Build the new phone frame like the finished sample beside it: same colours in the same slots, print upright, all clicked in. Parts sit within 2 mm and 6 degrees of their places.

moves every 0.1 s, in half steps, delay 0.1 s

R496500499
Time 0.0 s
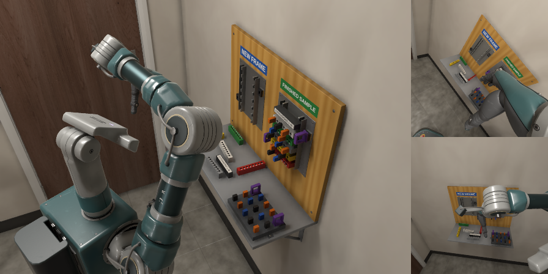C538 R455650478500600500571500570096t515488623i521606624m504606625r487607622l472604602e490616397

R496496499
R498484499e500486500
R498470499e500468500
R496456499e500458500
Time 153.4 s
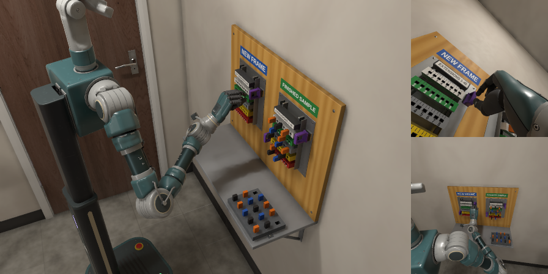C538 R532691544592508539502401514005t515532624i516562625m507543573r490540563l479539558e452728448

R494508493463498507500m500500501r500500502l500500502
R496510493463498509500r500500502l500500501
R496512491463500509500
R495516489463500509500
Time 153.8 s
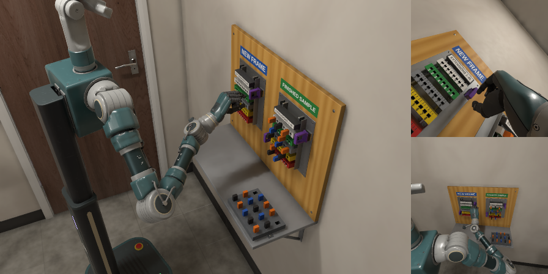C538 R531693542591521536507407537009t515529624i515564626m507544574r490540566l479539560e455721440

R495518487464498511500e545406448
R497520486464498513500e548394452
R499524486464498513500e545392463
R498526484464498513500
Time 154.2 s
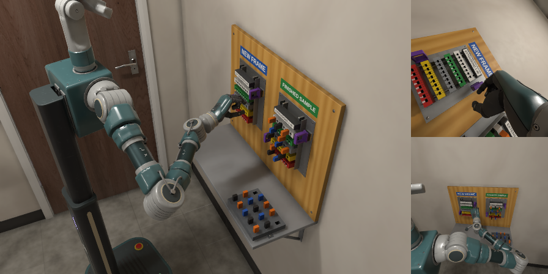C538 R531699538587540528514424563009t515529624i515564626m507544574r490540566l479539560e466697428

R498528482464500515500
R500530482465500517500
R500534482465498517500e532398495
R501538477465498517500e520418497
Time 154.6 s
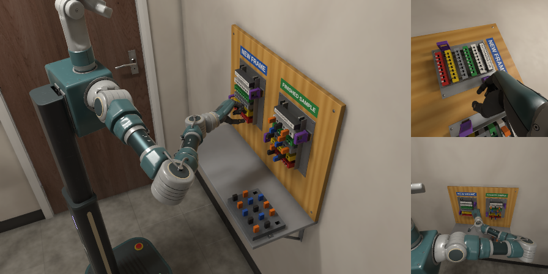C538 R531705534583553518520442579009t515529624i515564626m507544574r490540566l479539560e472680426

R501540477465498519500e505458495
R503542477468496520500e494488493
R504544472468496520500
R503548468468496522500
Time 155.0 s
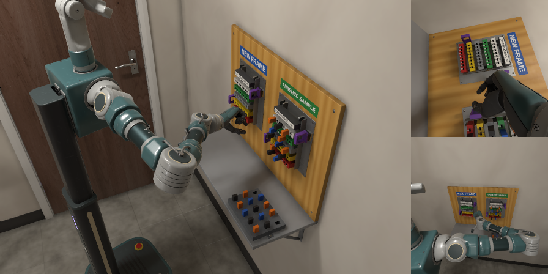C538 R532716527573568504524469592009t515529624i515564626m507544574r490540566l479539560e474669425

R505550468470496522500
R506552464471496523500
R505552462471494525500
R506554457474492527500
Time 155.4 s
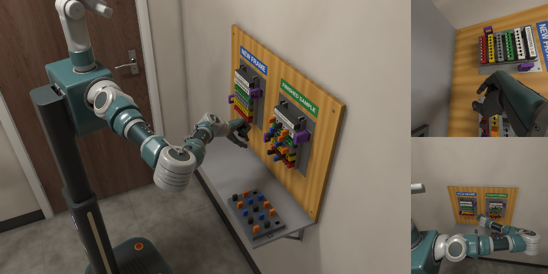C538 R533728519560579490524494597009t515529624i515564626m507544574r490540566l479539560e475667425

R507556453476490528500
R508556449478488530500
R510552446482484529500
R511548444489478529500e494510499
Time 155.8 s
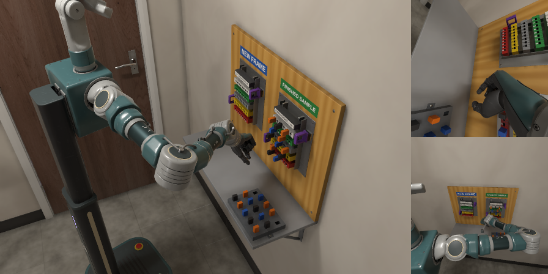C538 R535739509546587482516512598009t515529624i515564626m507544574r490540566l479539560e475666425

R509542444494474528500
R508532449500472525500
R507526451503470522500
R509516459510466516500
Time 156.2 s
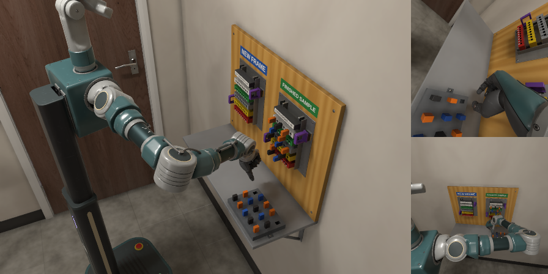C538 R538747498531594486495516598009t515529624i515564626m507544574r490540566l479539560e475667425

R508510463513466511500
R505506468516466508500
R506504472517468504500
R510502473515476501500
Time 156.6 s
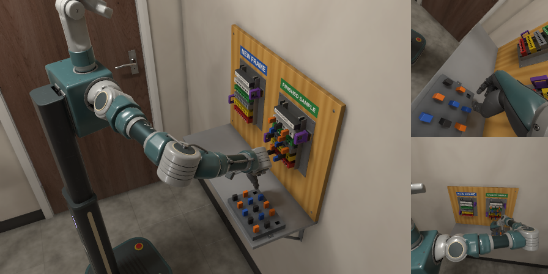C538 R540750490525597503470505595009t515529624i515564626m507544574r490540566l479539560e477665427

R514504474508486500500
R516508480504494499500
R514512489
R507510496
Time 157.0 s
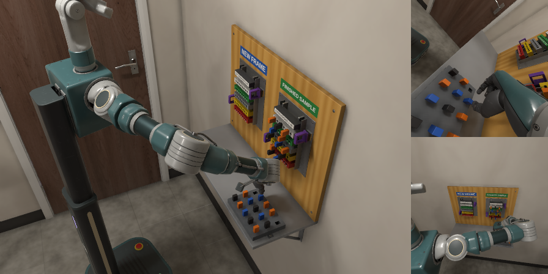C538 R544752486525596511461500592009t515529624i515564626m507544574r490540566l479539560e483659432

R502506501
hold
R496498499
hold
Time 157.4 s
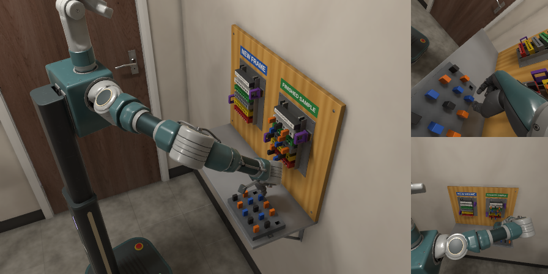C538 R545754486525596510461500592009t515529624i515564626m507544574r490540566l479539560e486658435

hold
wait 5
R493504498500498500500
R493512498
R496518499
